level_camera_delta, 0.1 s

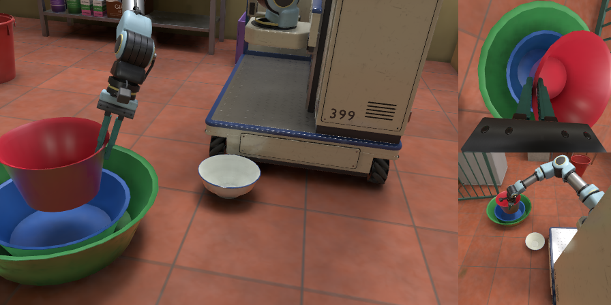R -259 494 844, -29 91 -29, -94 -33 -9, 10. Camera 724, 3 49 87, 100 -6 0

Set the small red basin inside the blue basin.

R500537490499495501490
